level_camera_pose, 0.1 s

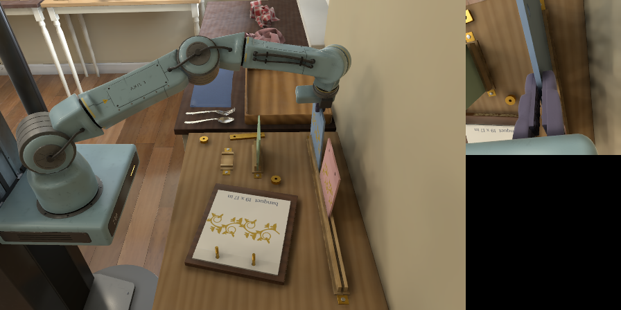R 236 616 916, 5 92 38, 100 -4 -4, 4. Base. Camera 819, -2 65 76, 100 4 0
R559654479505592538600496496004 B500500500

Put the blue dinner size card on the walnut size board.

R558650479506592538600495496000
